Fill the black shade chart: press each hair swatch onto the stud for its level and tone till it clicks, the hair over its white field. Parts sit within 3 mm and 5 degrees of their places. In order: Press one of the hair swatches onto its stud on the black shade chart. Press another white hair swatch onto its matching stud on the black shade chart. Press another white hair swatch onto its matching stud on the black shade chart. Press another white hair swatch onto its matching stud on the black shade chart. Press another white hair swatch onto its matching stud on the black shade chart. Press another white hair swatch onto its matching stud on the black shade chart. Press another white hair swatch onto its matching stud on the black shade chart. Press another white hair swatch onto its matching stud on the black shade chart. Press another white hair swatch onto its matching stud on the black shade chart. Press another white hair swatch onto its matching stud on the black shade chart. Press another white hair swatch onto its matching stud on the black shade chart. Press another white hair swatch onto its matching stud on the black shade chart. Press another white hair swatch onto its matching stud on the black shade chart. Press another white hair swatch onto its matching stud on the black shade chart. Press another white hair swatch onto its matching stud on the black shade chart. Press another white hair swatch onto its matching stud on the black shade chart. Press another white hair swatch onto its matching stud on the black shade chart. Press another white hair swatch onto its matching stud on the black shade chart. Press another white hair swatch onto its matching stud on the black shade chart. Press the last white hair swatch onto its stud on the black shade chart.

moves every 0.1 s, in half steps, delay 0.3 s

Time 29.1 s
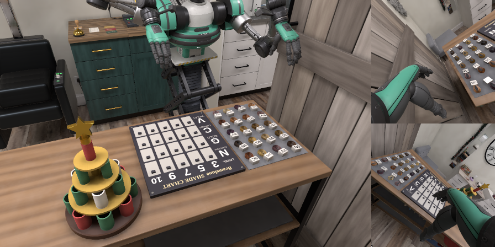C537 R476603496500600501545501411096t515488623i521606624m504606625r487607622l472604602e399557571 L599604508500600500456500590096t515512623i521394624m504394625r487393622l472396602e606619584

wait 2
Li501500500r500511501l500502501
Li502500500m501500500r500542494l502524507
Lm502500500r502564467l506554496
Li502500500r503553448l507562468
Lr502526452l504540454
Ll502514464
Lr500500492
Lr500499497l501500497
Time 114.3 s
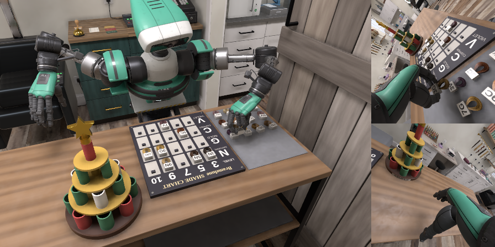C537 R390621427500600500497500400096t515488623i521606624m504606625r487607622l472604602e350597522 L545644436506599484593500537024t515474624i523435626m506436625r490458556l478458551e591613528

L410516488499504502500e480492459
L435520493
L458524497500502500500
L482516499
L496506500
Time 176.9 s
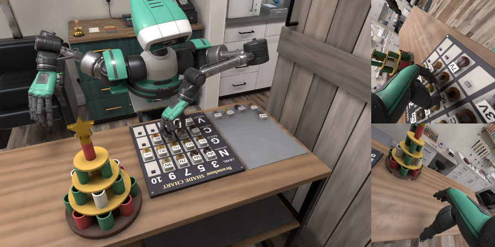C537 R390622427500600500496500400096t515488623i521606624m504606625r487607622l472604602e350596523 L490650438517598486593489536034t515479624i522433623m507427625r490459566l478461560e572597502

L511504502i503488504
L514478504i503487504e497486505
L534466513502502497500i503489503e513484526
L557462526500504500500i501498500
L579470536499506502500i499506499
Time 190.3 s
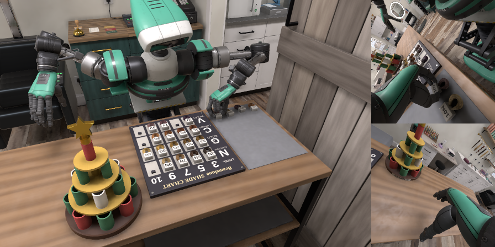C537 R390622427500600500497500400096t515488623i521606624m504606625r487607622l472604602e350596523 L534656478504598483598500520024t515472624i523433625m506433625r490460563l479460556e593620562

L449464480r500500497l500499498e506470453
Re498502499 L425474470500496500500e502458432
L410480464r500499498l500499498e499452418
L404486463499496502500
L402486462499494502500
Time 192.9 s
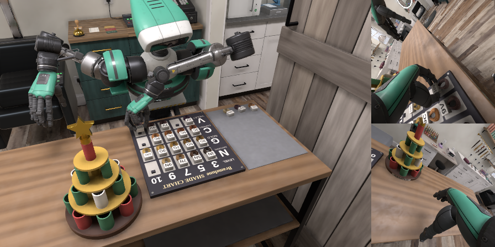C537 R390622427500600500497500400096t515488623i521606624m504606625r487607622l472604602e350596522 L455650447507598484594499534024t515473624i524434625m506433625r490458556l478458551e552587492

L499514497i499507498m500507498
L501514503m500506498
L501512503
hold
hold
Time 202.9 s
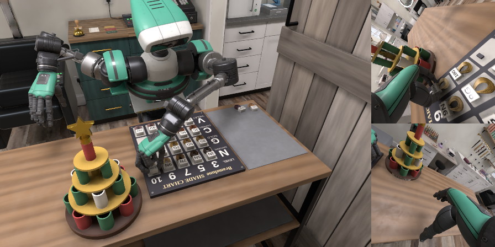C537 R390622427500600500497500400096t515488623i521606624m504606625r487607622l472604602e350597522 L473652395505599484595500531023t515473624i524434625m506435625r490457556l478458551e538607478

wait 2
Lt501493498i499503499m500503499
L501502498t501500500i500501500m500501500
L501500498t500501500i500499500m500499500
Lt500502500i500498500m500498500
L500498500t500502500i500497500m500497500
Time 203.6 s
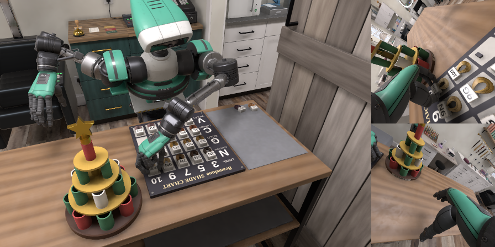C537 R390622427500600500497500400096t515488623i521606624m504606625r487607622l472604602e350597522 L473653395505599484595500531024t515473624i524434625m506435625r490457556l478458551e539608478

L500494500t500502500i500497500m500497500
L500482500502500497500t500504500i500495500m500495500r500501504l500501503
L502470501503502490500e477494496
L516472500506502485500r500502507l501502506
L532484500506500485500l500501503
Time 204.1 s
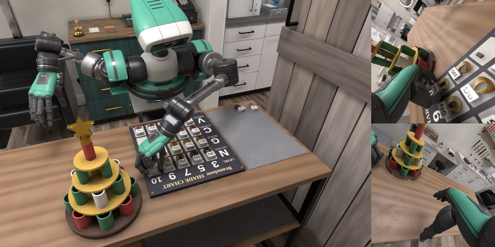C537 R390622427500600500497500400096t515488623i521606624m504606625r487607622l472604602e350597522 L473652395506599484595500531030t515476624i524430625m506431625r490457556l478458551e538608478

L532496500504498486500m501499500r499500503
L523504500503500490500r500500502l500500502
L511512502r500500502
L502520501501500498500
L500532500r500500502l500500502e506522497
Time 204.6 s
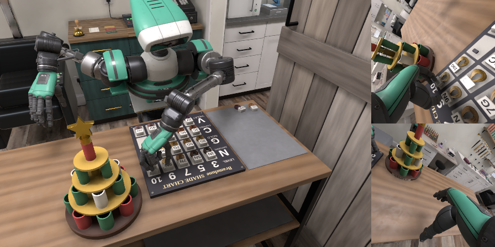C537 R390622427500600500497500400096t515488623i521606624m504606625r487607622l472604602e350596522 L479648395517598488594487531037t515479624i524427625m506428625r490459563l478460556e534606478

L502548501r500501501
L504548500
Li502494503
Li503492504
Li503490504
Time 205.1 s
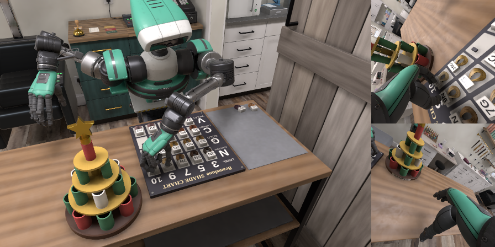C537 R390621427500600499496499400096t515488623i521606624m504606625r487607622l472604602e350596523 L478650395516598487594489531034t515479624i522433623m507427625r490460566l478461559e535608477

L512536500i504488504
L512508500i504487504
L512478503i504487504
L525466524500500496500i504489503
L541462549i501497501
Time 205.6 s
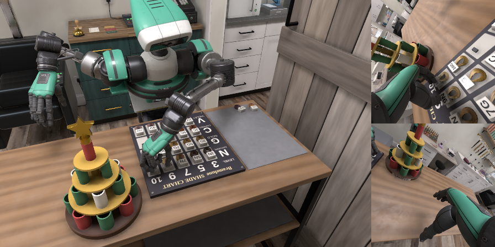C537 R390622427500600500497500400096t515488623i521606624m504606625r487607622l472604602e350596522 L479650395515598487594489531035t515479624i522431624m507427625r490460566l478460559e535609477

L560472572497496501500i498505499e602472543
L567482580499496502500i497508498e608478557
L570492582501496503500e605490565
L570494582501494503500e595494568
L572498583501494503500e589502574
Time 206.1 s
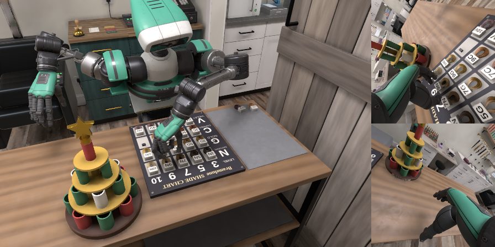C537 R390621427500600500497500400096t515488623i521606624m504606625r487607622l472604602e350597522 L489643406518598487594487533039t515480624i525423627m507427625r490460566l478460559e549604483

L572496583500496504500e580504578
L572498583500496504500e572508583
L572498583501494503500
L572500583501494503500
L570500582501496503500
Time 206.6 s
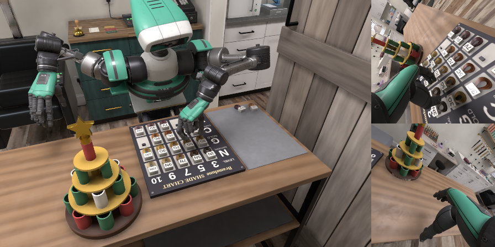C537 R390621427500600500497500400096t515488623i521606624m504606625r487607622l472604602e350596522 L508642427515598486593491537037t515480624i523427625m507427625r490460566l478460559e574603502

L570500582501496503500
L572502583501496503500e536524606
L572504583501494503500e528526611
L572502583500494504500e517530611
L572504583
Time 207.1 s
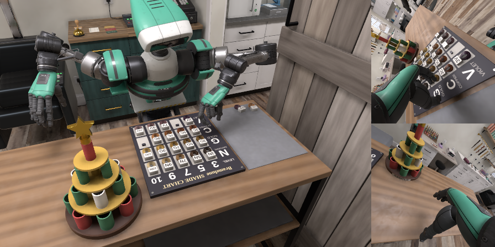C537 R390622427500600500497500400096t515488623i521606624m504606625r487607622l472604602e350596522 L526642449513598486591494541037t515480624i523427625m507427625r490460566l478460559e589608527

L573504581501496503500
L572508583501494503500
L570508582501494503500
L568508578501496503500
L564512574501496503500e469536586
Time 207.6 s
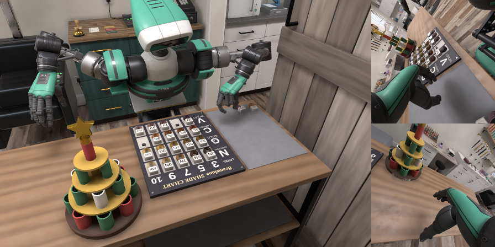C537 R390621427500600500497500400096t515488623i521606624m504606625r487607622l472604602e350596522 L545643471511598485589497545037t515480624i523427625m507427625r490460566l478460559e593617557

L551516559501496503500e470532568
L538516543e478524547
L520510521502498501500e486512524
L508504507
L502500501500500500500
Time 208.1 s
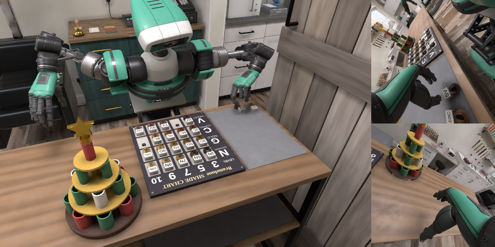C537 R390621427500600500497500400096t515488623i521606624m504606625r487607622l472604602e350597522 L560646489509598484587500549037t515480624i523427625m507427625r490460566l478460559e586626582

hold
hold
L499522502
L498544503t500498500i500503500m500502500
L498546503t500495500i500505500m500505500
L499532502i500505500
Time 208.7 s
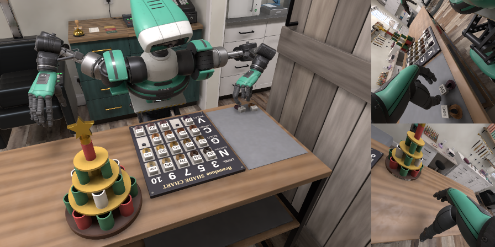C537 R390621427500600500497500400096t515488623i521606624m504606625r487607622l472604602e350597522 L562647491509598484587500549037t515480624i523427625m507427625r490460566l478460559e584628585

L500518500t500495500i500505500m500505500
Lt500496500i500505500m500505500
Lt500496500
Lt500498500i500501500m499500500
Lt501493498i500502499m499501499r500499498l501500499
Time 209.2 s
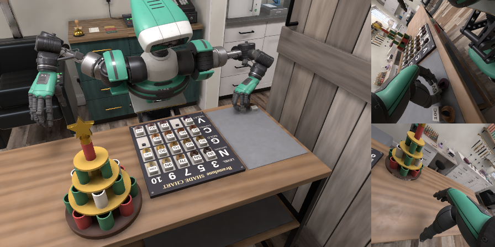C537 R390622427500600500497500400096t515488623i521606624m504606625r487607622l472604602e350597522 L562656491508598485587500549028t515475624i523432625m507432625r490460566l478460559e582629588

Lt501491498i500503499m500502499r500500497l501500497
L500496500m500503499
L500482500t500491498i499506498m500505498r500500497
L497466498r500500497l501500498
L474462490i499506499l501499498
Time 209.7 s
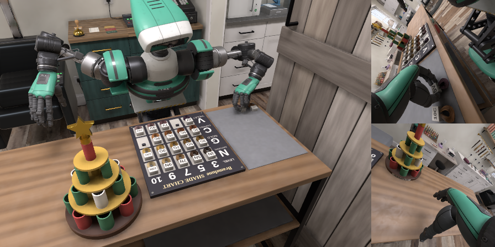C537 R390622427500600500497500400096t515488623i521606624m504606625r487607622l472604602e350597522 L562656491509598484587500549024t515473624i524433626m506433625r490460564l479460557e582629588

L447464476502502501500t501491498m500505499r500500497l500499498
L423472465500504500500
L407478461500506500500r500499497l500500498
L401484459499508502500
L400488457499508502500l500499498
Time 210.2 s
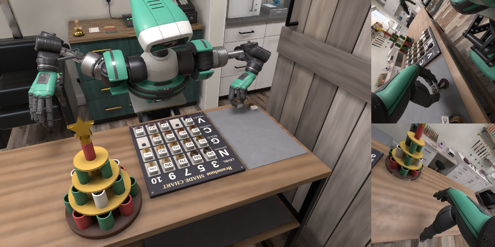C537 R390621427500600500497500400096t515488623i521606624m504606625r487607622l472604602e350597522 L555648488508598485588500548024t515473624i524434626m506434625r490460560l479460554e585627583

L399492456499506502500r499499498l500499498e524466406
Re501496503 L399494456499506502500e516458401
L399496458499506502500
L399500458500506500500r500498499
L399502456499506502500
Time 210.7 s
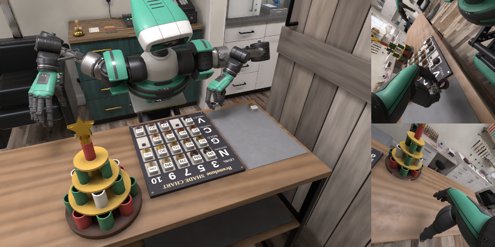C537 R390621427500600500497500400096t515488623i521606624m504606625r487607622l472604602e350596522 L529645477508599485590500543024t515473624i524434626m507434625r490459557l478459552e592619561

L400506457497506501500e476462389
L409512462497506501500e467464400
L420516466499506502500e467474414
L442522473499506502500e475486439
L463526484e484498461
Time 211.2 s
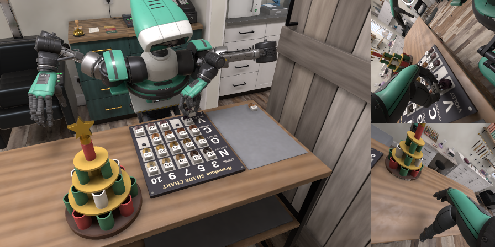C537 R390622427500600500497500400096t515488623i521606624m504606625r487607622l472604602e350596523 L502645465507598484593499538024t515473624i524434626m507434625r490457556l478459551e590608532

L483518493
hold
hold
hold
L501502498500502500500t502489497i499506498
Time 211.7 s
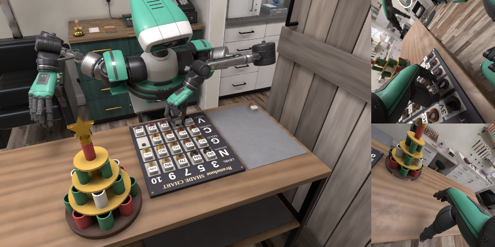C537 R390622426500600500497500400096t515488623i521606624m504606625r487607622l472604602e351596523 L491650461506599484594500535024t515473624i524434626m507434625r490457556l478459551e584604516

L500506496t502486497i499508498m500507498
L499508495t502485496
L498508492m499507497
L499512495i499508498
L500514500
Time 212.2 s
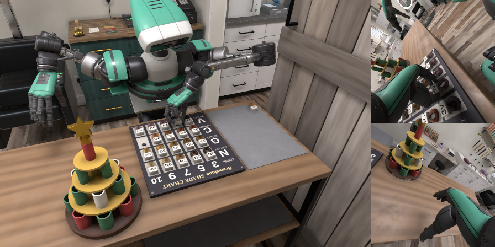C537 R390622427500600500497500400096t515488623i521606624m504606625r487607622l472604602e351596523 L491651460506599484594500534023t515473624i524435626m507435625r490457556l478459551e584604516

L501510503
hold
hold
Lt501493498i499504499m500503499
L502500501t501500500i500500501m500501500
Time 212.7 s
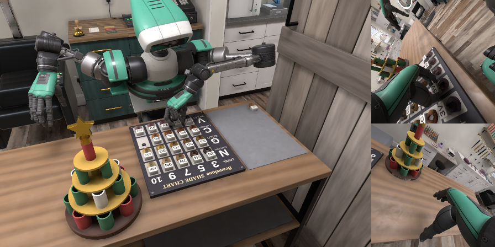C537 R390622427500600500497500400096t515488623i521606624m504606625r487607622l472604602e350596523 L491653459506598484594500534024t515473624i523434626m506435625r490457556l478459551e584605515

Lt500501500i500499500m500499500
L500498500t500501500i500498500m500498500
Lt500502500i500498499m500498500
L500494500t500503500i500497500m500497500
L500482500500500496500t500505500i500494500m500495500r500502504l500500502
L503470499502502492500t500504500i500495500l500501503
L516472500505502487500i500497500r500502507l501502506
L531484502505500484500
L532496500504500486500r500500504l500500503
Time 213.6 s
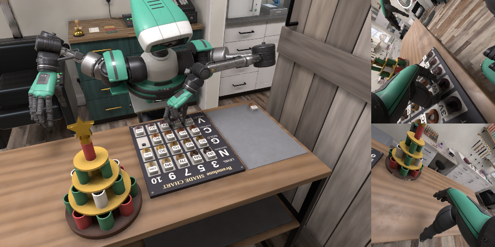C537 R391622427500600500497500400096t515488623i521606624m504606625r487607622l472604602e351596523 L491652459507598484594499534032t515477624i524430626m506430625r490457556l478459551e584605515

L522504501503500490500r500500502l500500502e500492504
L511512502r500500502l500500502e498492503
L503518499r500500502e498500499
L500528500
L503538499l500500501
